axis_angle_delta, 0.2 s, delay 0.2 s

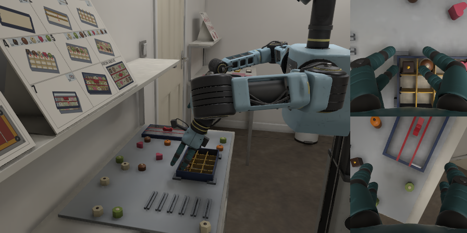R 462 -315 944, 38 18 -91, 42 -91 0, 112, tips 19 -66 131, 19 66 131, -19 66 131, -19 -66 131. L 450 77 886, 43 0 -90, 1 -100 0, 43, tips 19 30 131, 19 -29 132, -19 -26 131, -19 26 131. Base. Camera 250 999 1364, 22 -92 -32, -97 -23 1

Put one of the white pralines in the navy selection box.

right position: 0.0 0.0 0.0; thumb: 0.0 0.0 0.0; index: 0.0 0.0 0.0; middle: 0.0 0.0 0.0; ring: 0.0 0.0 0.0
left position: 1.8 2.5 1.6; rotation: -0.03 -0.85 0.53 1.8; gripper: 4.8; thumb: 0.0 0.2 0.0; index: 0.0 -0.3 0.0; middle: 0.0 -0.6 0.1; ring: 0.0 0.6 0.1
base: 0.0 0.0 0.0
